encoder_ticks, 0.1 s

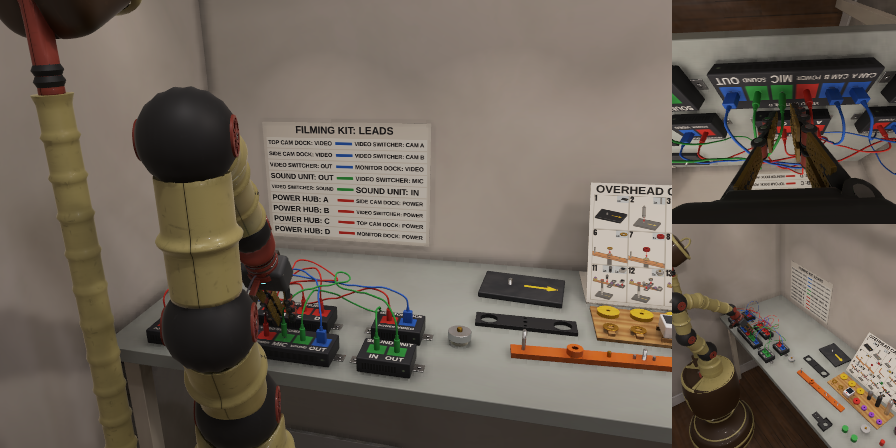R joints -25 -28 18 140 -22 23 35, 388 123 907, 50 7 -87, -13 99 0, 21. Torso joints 22. Base. Camera -564 -446 1489, 86 40 -33, 41 -91 -4
1764,1727,2254,3636,1800,2309,2452,21,22,0,0,2048

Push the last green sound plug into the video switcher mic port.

1764,1719,2258,3646,1795,2303,2457,21,22,0,0,2048
